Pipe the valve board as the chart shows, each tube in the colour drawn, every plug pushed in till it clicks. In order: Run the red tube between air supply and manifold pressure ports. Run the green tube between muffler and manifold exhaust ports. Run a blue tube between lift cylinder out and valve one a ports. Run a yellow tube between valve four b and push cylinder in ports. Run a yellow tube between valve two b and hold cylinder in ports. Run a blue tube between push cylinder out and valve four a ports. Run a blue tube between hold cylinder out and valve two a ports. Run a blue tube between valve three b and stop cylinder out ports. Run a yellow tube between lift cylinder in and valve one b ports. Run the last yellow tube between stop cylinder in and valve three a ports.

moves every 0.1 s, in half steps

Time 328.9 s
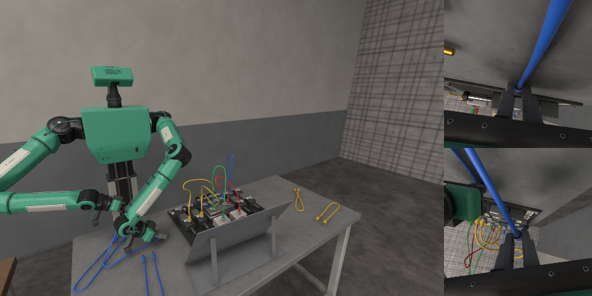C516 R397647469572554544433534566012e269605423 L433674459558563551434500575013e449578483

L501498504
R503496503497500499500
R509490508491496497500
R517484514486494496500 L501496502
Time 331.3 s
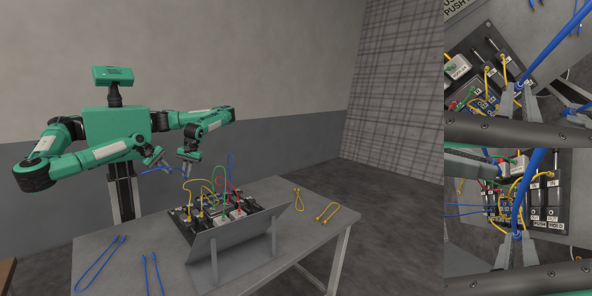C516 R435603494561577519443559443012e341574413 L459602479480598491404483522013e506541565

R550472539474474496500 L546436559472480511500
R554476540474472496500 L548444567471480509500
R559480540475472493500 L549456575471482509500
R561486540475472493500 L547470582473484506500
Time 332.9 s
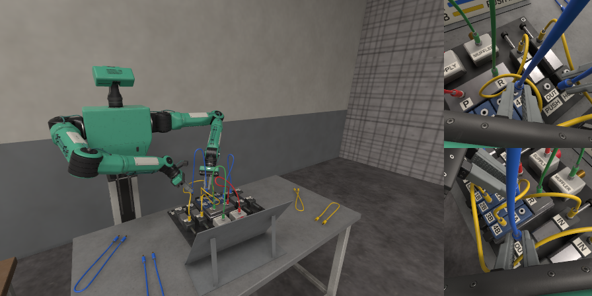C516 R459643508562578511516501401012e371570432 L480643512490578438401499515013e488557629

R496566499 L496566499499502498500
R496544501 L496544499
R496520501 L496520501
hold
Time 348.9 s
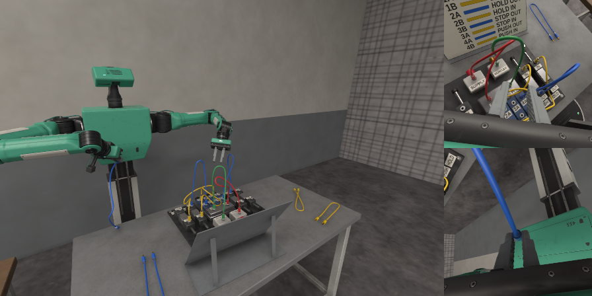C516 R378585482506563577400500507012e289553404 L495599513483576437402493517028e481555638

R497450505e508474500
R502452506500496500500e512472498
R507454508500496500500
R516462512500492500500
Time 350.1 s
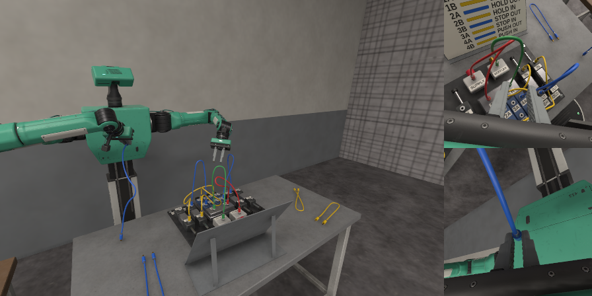C516 R389566488496563577400500495012e309543404 L495599513483576437402493517028e481555638

R518498509e528496504
R506500506e515502502
R499500503499500498500e504498501
hold
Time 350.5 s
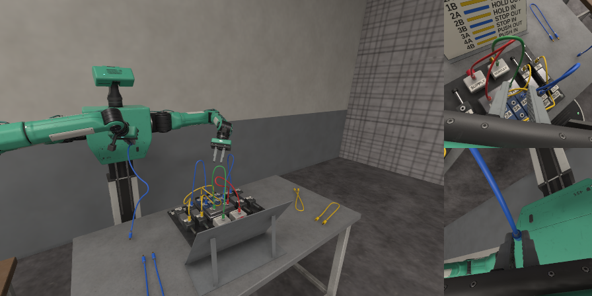C516 R392566489495563577400500494012e313542404 L495599513483576437402493517028e481555638

R496498499
hold
hold
hold
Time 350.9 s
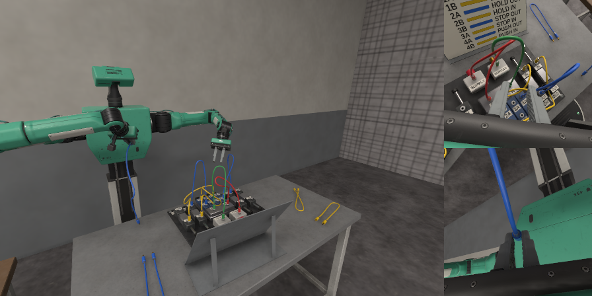C516 R392566489495563577400500494012e313542404 L495599513483576437402493517028e481555638

hold
hold
hold
hold
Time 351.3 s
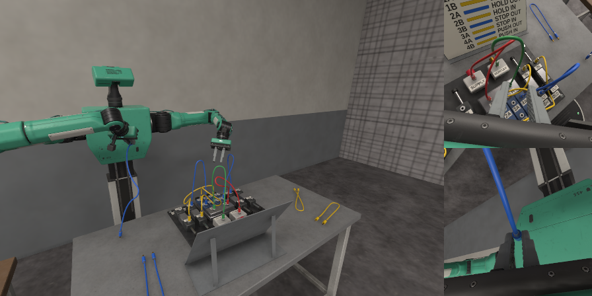C516 R392566489495563577400500494012e313542404 L495599513483576437402493517028e481555638

hold
hold
hold
hold
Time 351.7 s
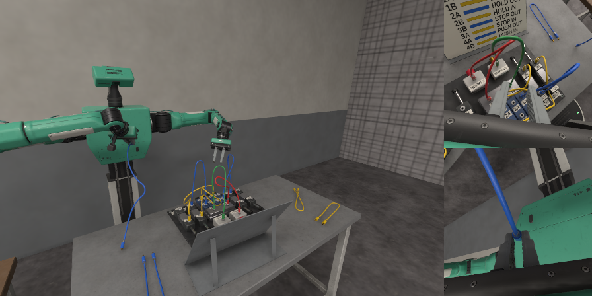C516 R392566489495563577400500494012e313542404 L495599513483576437402493517028e481555638

hold
hold
hold
hold
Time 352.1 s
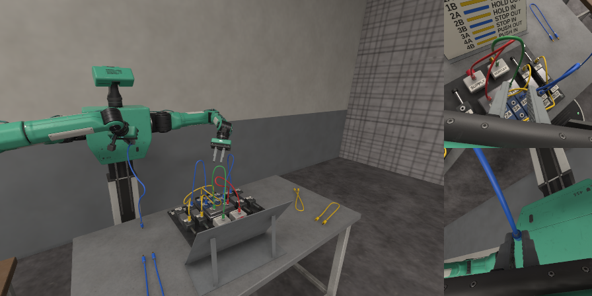C516 R392566489495563577400500494012e313542404 L495599513483576437402493517028e481555638

hold
hold
hold
hold
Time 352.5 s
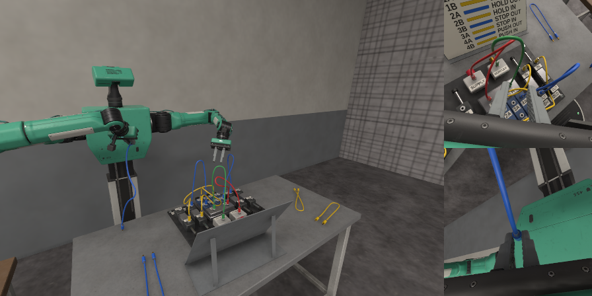C516 R392566489495563577400500494012e313542404 L495599513483576437402493517028e481555638

hold
hold
hold
hold
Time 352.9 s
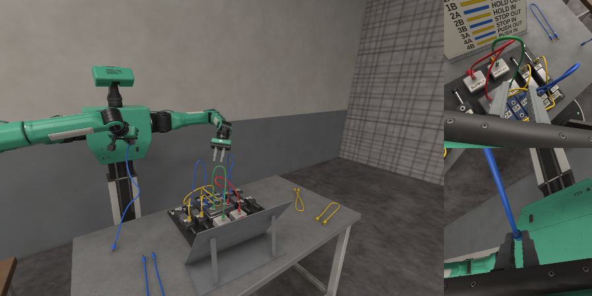C516 R392566489495563577400500494012e313542404 L495599513483576437402493517028e481555638

hold
hold
hold
hold
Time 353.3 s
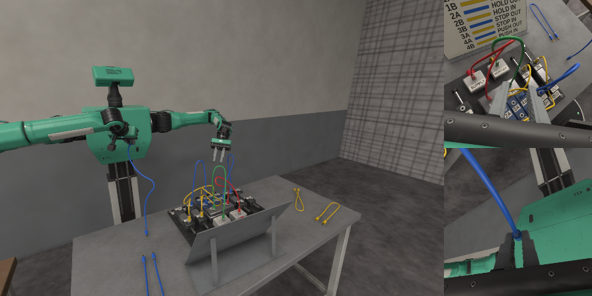C516 R392566489495563577400500494012e313542404 L495599513483576437402493517028e481555638

hold
hold
hold
hold
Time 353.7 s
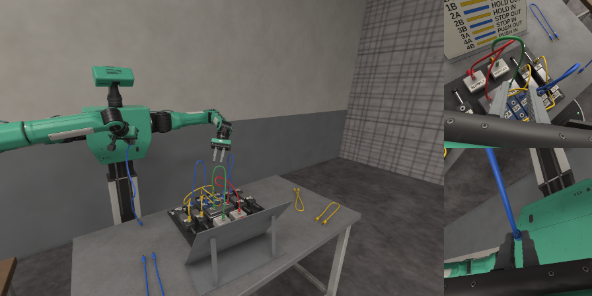C516 R392566489495563577400500494012e313542404 L495599513483576437402493517028e481555638

hold
hold
hold
hold
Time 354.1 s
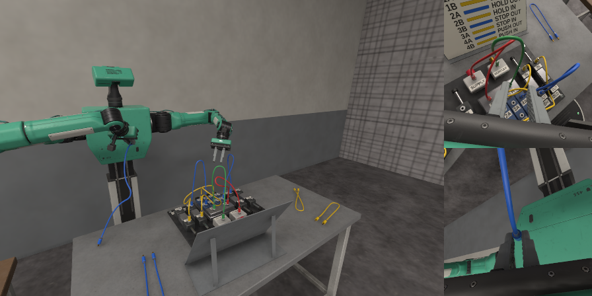C516 R392566489495563577400500494012e313542404 L495599513483576437402493517028e481555638

hold
hold
hold
hold
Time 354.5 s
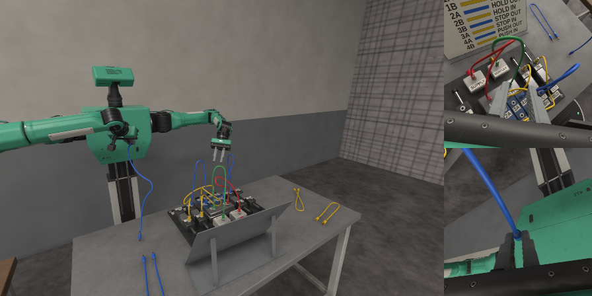C516 R392566489495563577400500494012e313542404 L495599513483576437402493517028e481555638

hold
hold
hold
hold
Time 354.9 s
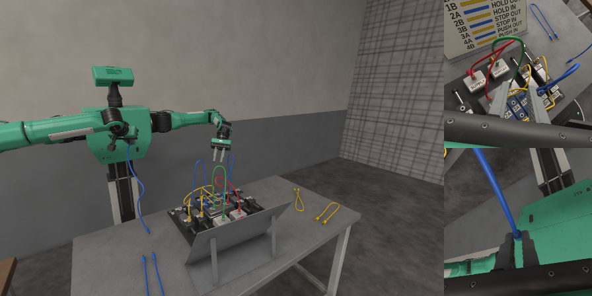C516 R392566489495563577400500494012e313542404 L495599513483576437402493517028e481555638

hold
hold
hold
hold
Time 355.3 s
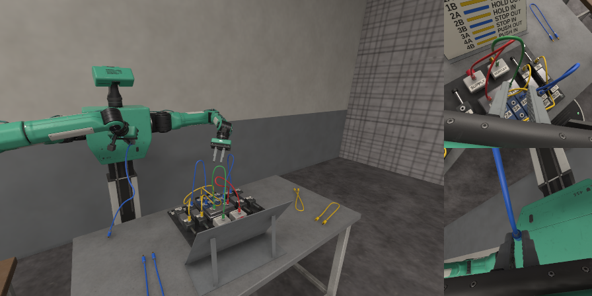C516 R392566489495563577400500494012e313542404 L495599513483576437402493517028e481555638

hold
hold
hold
hold
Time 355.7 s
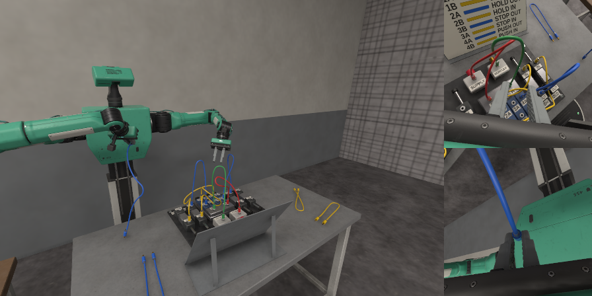C516 R392566489495563577400500494012e313542404 L495599513483576437402493517028e481555638

hold
hold
hold
hold
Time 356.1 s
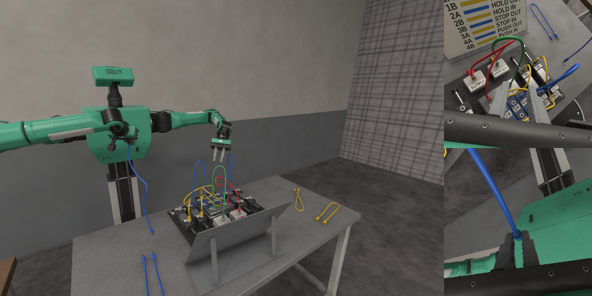C516 R392566489495563577400500494012e313542404 L495599513483576437402493517028e481555638

hold
hold
hold
hold
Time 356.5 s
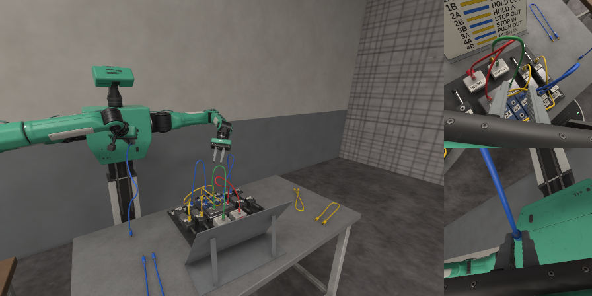C516 R392566489495563577400500494012e313542404 L495599513483576437402493517028e481555638

hold
hold
hold
hold
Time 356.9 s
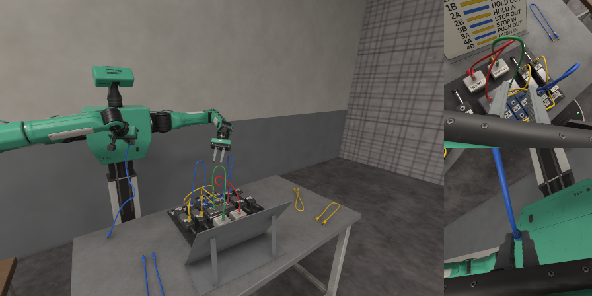C516 R392566489495563577400500494012e313542404 L495599513483576437402493517028e481555638

hold
hold
hold
hold
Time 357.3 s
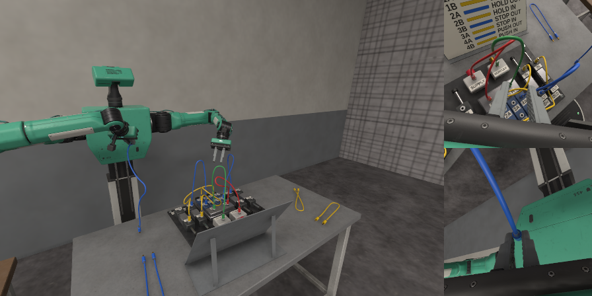C516 R392566489495563577400500494012e313542404 L495599513483576437402493517028e481555638

hold
hold
hold
hold
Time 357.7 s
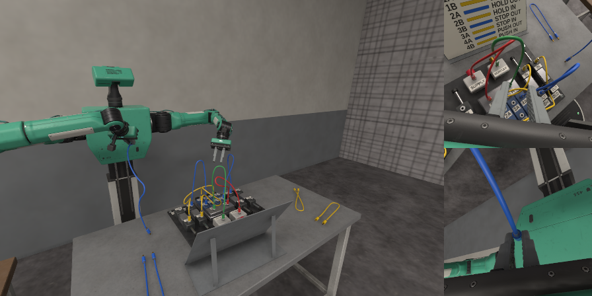C516 R392566489495563577400500494012e313542404 L495599513483576437402493517028e481555638

hold
hold
hold
hold
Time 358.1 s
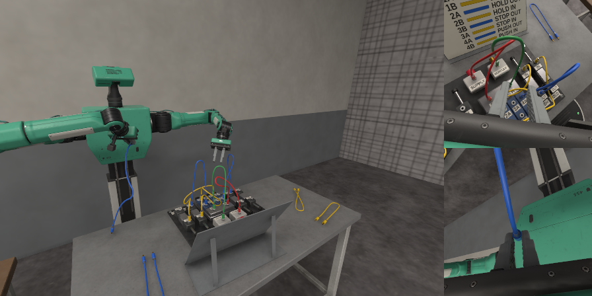C516 R392566489495563577400500494012e313542404 L495599513483576437402493517028e481555638

hold
hold
hold
hold
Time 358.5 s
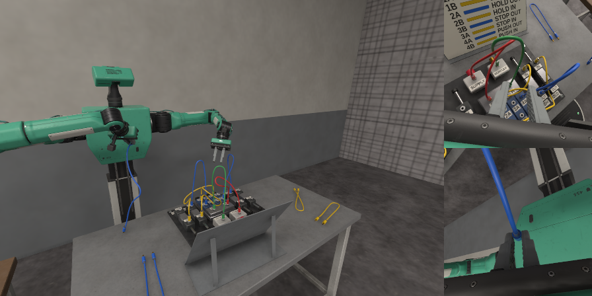C516 R392566489495563577400500494012e313542404 L495599513483576437402493517028e481555638

R496516501
R496536501
R496556501
R496572499
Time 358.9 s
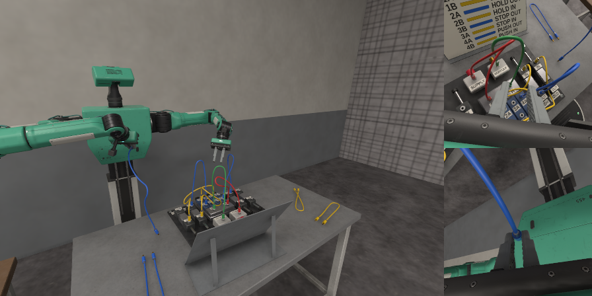C516 R392573489495563577400500494012e313547404 L495599513483576437402493517028e481555638

R496584501e501546497
R496588501e499542498 Le501500497
R496582501e500540500
R496572501e503538501
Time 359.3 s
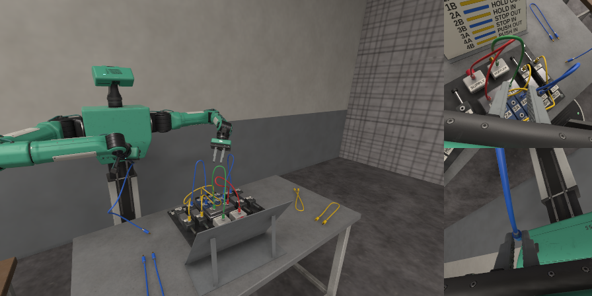C516 R392592489495563578400500494012e313556403 L495599513483576437402492517028e481555638

R498554501e500526500
R496538501e503518501
R496518499
hold
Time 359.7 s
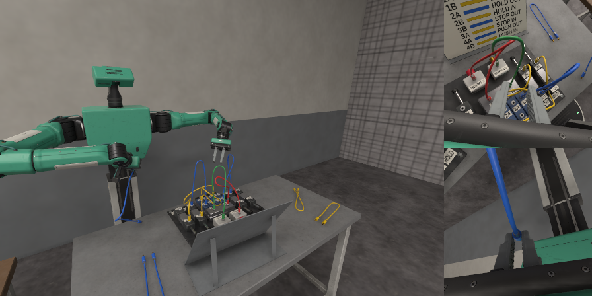C516 R392601489495563577400500494012e313560404 L495599513483576437402493517028e481555638

hold
hold
hold
hold
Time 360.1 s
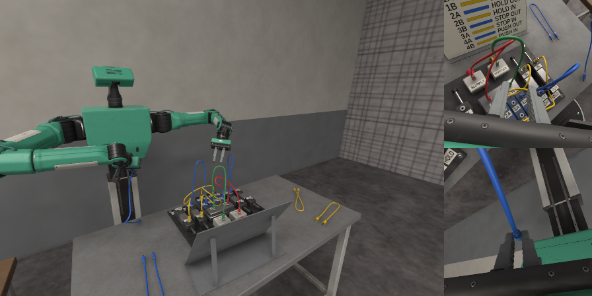C516 R392601489495563577400500494012e312560404 L495599513483576437402493517028e481555638

hold
hold
hold
hold
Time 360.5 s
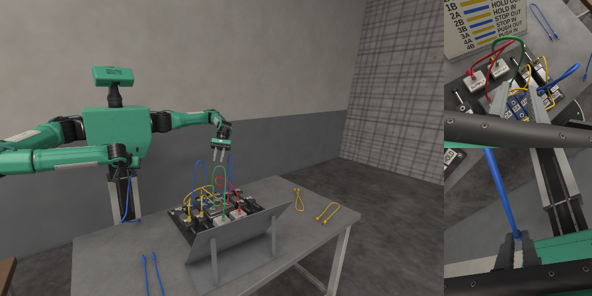C516 R392601489495563577400500494012e312560404 L495599513483576437402493517028e481555638

hold
L493496498500502500504
L479492486501502504500
L462486472503504510500
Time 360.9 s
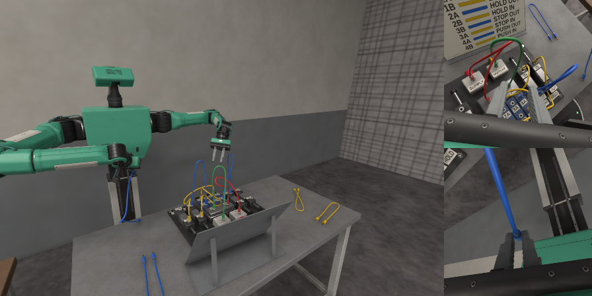C516 R392601489495563577400500494012e312560404 L493599512482576437402491518032e482555637

L442480455507506515500
L428476443508508518500
L416480434510510520500
L411486431510510520500
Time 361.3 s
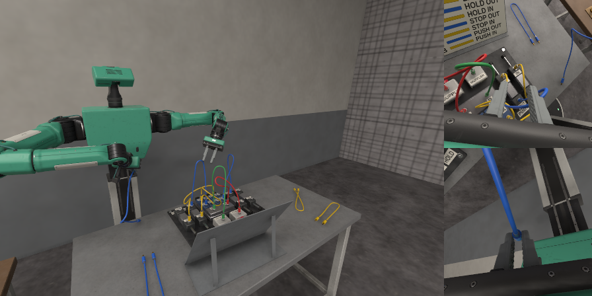C516 R392601489495563577400500494012e312560404 L479595500469576444405478523032e492554624

L410496432512512517500
L410510434511516515500e551496394
Re502496499 L413522435513518515500e544494386
L414534439514518512500
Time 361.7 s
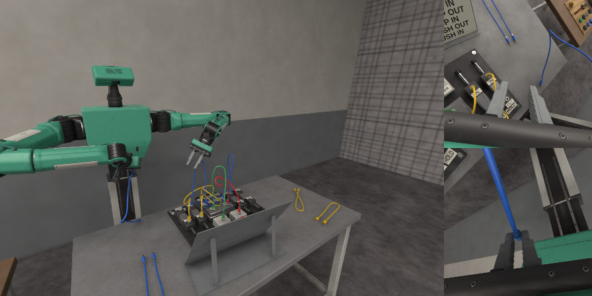C516 R392601489495563577400500494012e313560404 L461597485453576455412464530032e502554601

L414542447515520508500
L413548456519522507500
L410554467522524504500
L411558477523526499500
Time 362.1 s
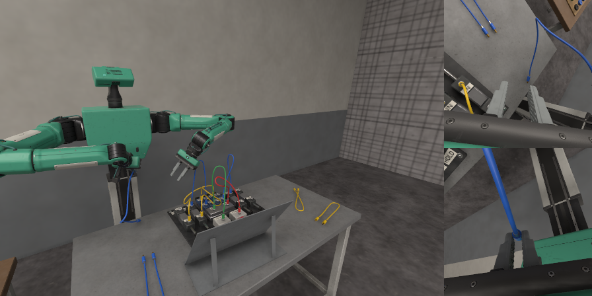C516 R392601489495563577400500494012e313560404 L442608475443579475420454538032e507556575

L416560486524528497500e495514376
Re500512500 L422560493526528496500e485512377
L427560495525526494500e480514383
L432562496527524492500
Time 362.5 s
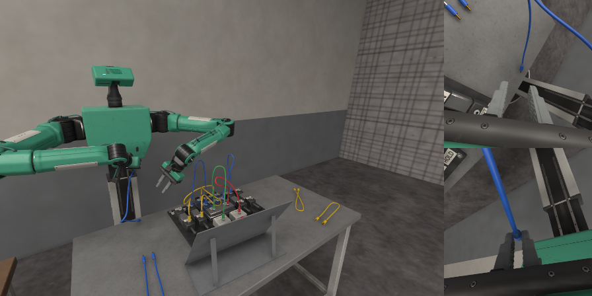C516 R392601489495563577400500494012e313561404 L426621473443582502427448545032e504559549

L436562497527524492500
L439562498526526490500
L441562500528524489500
L443560499526524490500e439528393
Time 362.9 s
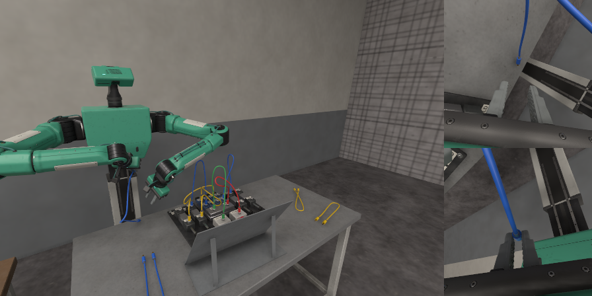C516 R392601489495563577400500494012e313561404 L412635472452583530432444546032e495565525

L447562504522520491500e443528413
R499500503 L452560513517514493500
L464550520509508495500
L477536520
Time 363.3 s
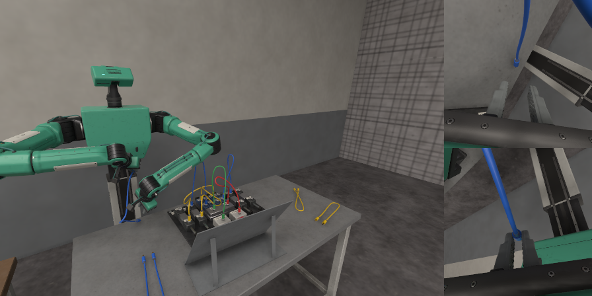C516 R391601489495563577400500494012e313561404 L402648474461580546434441546032e485572511

L490518514
L498506507
hold
hold
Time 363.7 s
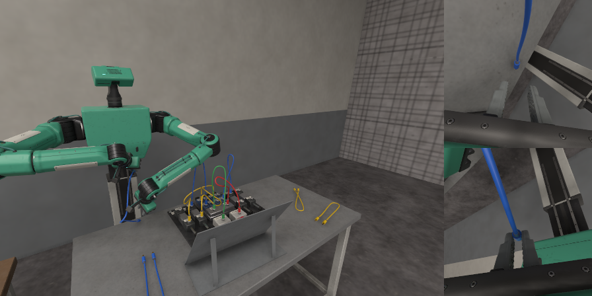C516 R392601489495563577400500494012e313561404 L401651475461580546434441547032e484574511

hold
hold
hold
L501498504
hold
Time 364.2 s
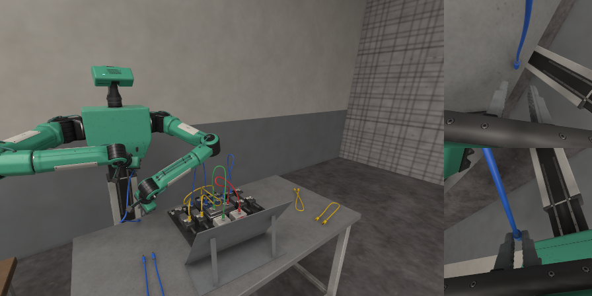C516 R391601489495563577400500494012e313561404 L401651475461580545434441547032e484574511

hold
hold
Le499514503
L498498501e500540515
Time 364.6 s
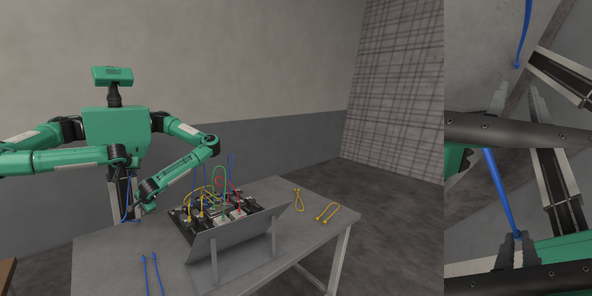C516 R391601489495563577400500494012e313561404 L401651475461580546434441547032e485575512

Le499558523
Le495564525
Le493564525
Le489566524
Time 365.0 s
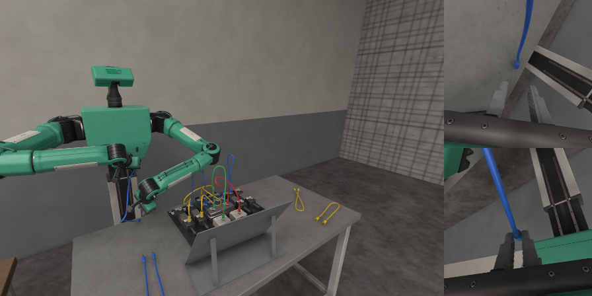C516 R392601489495563577400500494012e313561404 L402651475461580546434441547032e484587517

L499500503499498498500e488554521
L495504504500494492500e490530507
R499498503 L489508505500492485500
L482510508498488480500
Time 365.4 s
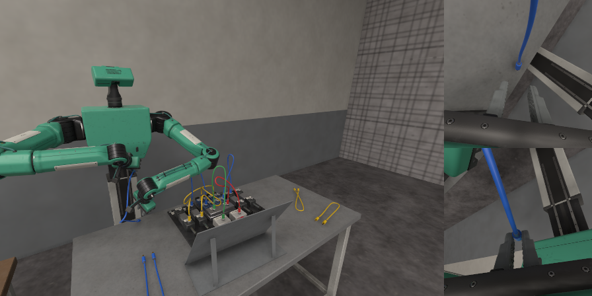C516 R392601489495563577400500494012e313561404 L400652476465583544428446543032e482595519

L480512508499484475500
L478514511497482471500
L479514513497482470500
L479514513497482470500
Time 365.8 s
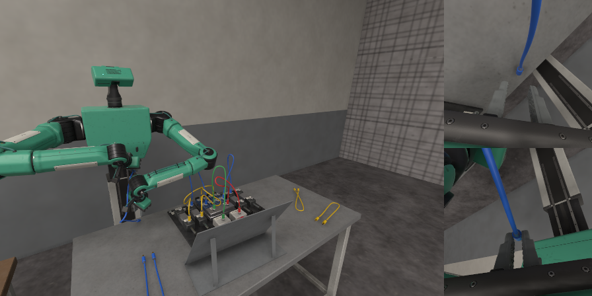C516 R391601489495563577400500494012e313561404 L396655478478590538413464534032e480593515

L481514512499482471500
L480512510500484473500
L484510509499486477500
L488506508499490484500
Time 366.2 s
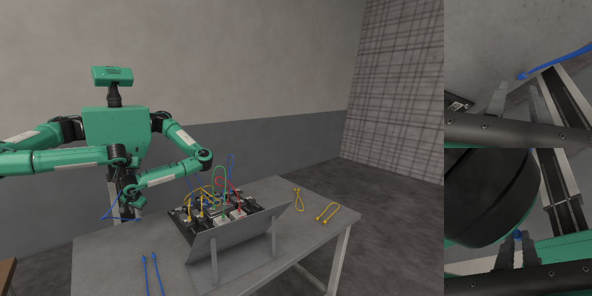C516 R391601489495563577400500494012e313561404 L392658480491593536404482523032e475593509

L492504507499494490500e487510492
L495502504498496494500e493510498
L499500503e499506503
hold
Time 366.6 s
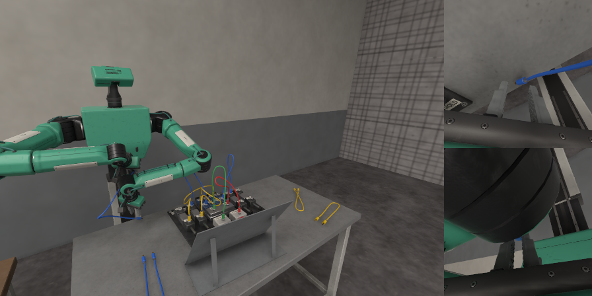C516 R391601489495563577400500494012e313561404 L391659480494593535403485521032e473595508

hold
hold
hold
hold
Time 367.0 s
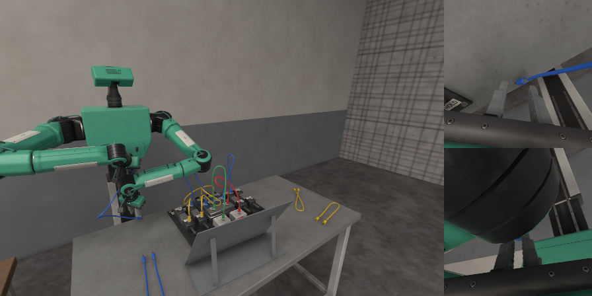C516 R391601489495563577400500494012e313561404 L391659480493593536403485521032e473595508

hold
hold
hold
hold
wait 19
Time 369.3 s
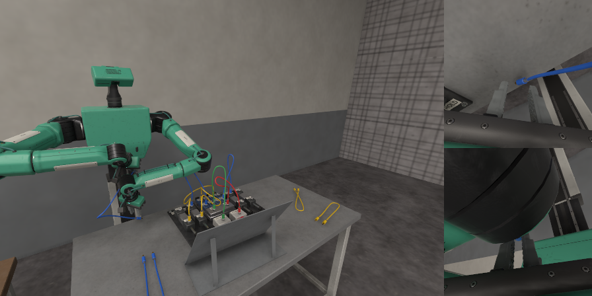C516 R391601489495563577400500494012e313561404 L391659480493593536403485521032e473595508

Le496516508
Le491540519
Le487554527
Le484556528
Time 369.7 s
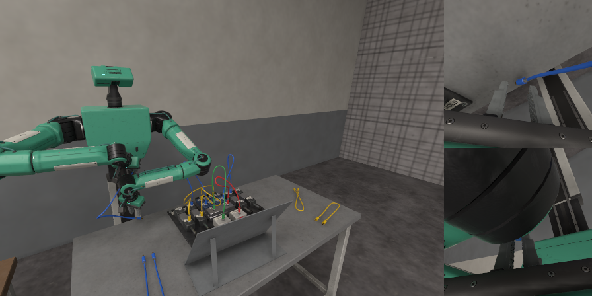C516 R391601489495563577400500494012e313561404 L391659480493593536403485521032e472602512

Le481554527
L497500505499504498500e483536514
L495504510498512494500e486514496
L490506516495518489500
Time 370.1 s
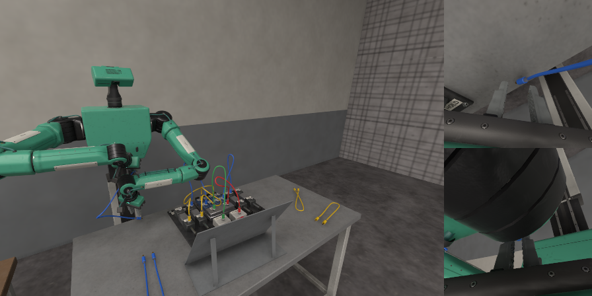C516 R391601489495563577400500494012e313561404 L391659481496593536404487525032e468610515

L486508521493524485500
L483508526493530483500
L486510528493530483500
L487512525493528485500
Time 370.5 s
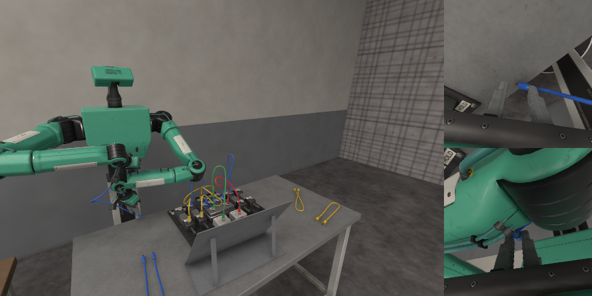C516 R391601489495563578400499494012e313561404 L388661486514595530410499544032e464609509

L488516523495524485500
L494524521497516490500e486492481
R503500497499498498500 L503534516499508496500e502480487
L511540513e510476491
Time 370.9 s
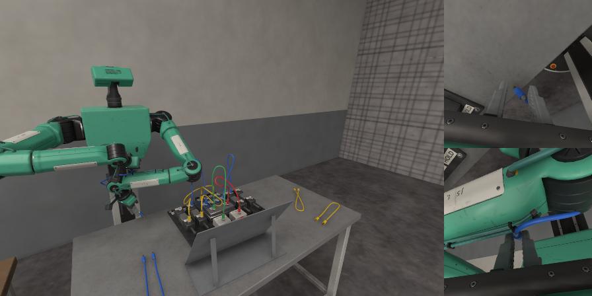C516 R391601489495563577400500494012e313561404 L387667490524594525417507555032e461607505

L512538513e510486497
L509524510498500501500
L502508506
L499500503500500500500
